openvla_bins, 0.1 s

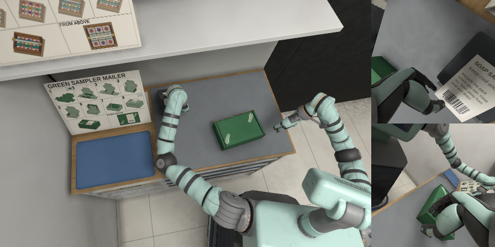R 446 26 983, 0 38 92, -96 25 -10, 28, tips 13 19 104, 17 60 106, 3 60 105. L -3 -115 1096, 8 -46 88, -34 -84 -41, 14, tips 13 -21 104, 13 -58 105, 5 -36 63. Base. Camera 1060, 0 -38 -93

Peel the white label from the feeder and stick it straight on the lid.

128 128 128 128 128 128 90 128 128 128 128 128 128 128 128 128 127 125 129 128 128 128 45 128 128 128 128 128 128 128 128 128 128 128 128
